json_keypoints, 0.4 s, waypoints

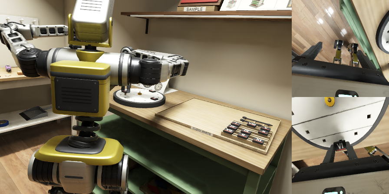R 394 -106 78, 0 0 -100, -68 -74 0, 35. L 360 162 171, 0 0 -100, 0 -100 0, 110. Base. Camera -744 -204 388, 96 -2 -29, 1 -100 8
{"right": {"points": [394.6, -106.0, 197.5, 413.0, -86.2, 77.4, 375.9, -126.5, 77.6]}, "left": {"points": [360.0, 162.5, 290.9, 360.1, 97.5, 170.9, 359.9, 227.5, 170.9]}, "base": [0.0, 0.0, 0.000]}

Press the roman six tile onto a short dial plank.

{"right": {"points": [395.1, -105.8, 193.3, 401.9, -98.3, 73.3, 388.2, -113.2, 73.3]}, "left": {"points": [359.9, 162.5, 291.1, 360.1, 97.4, 171.2, 359.8, 227.4, 171.1]}, "base": [0.0, 0.1, 0.000]}
